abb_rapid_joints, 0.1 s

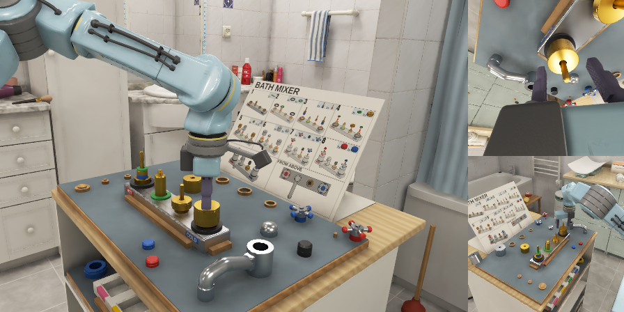R joints -35 49 -75 103 27 83 142, 543 -88 913, 0 0 -100, 65 76 0, 57. Torso joints 422. Base. Camera 188 -541 1179, 64 70 -30, 75 -66 4
MoveAbsJ [-35.3,49.2,-74.9,102.6,27.0,83.3,141.6], vmax, fine, tool0;
g_MoveTo 57.3;
Set_torso [421.7];
Set_base [0.0,0.0,0.0];

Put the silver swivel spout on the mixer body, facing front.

MoveAbsJ [-33.3,46.5,-70.9,102.0,24.9,80.2,131.4], vmax, fine, tool0;
Set_base [0.1,0.0,0.0];
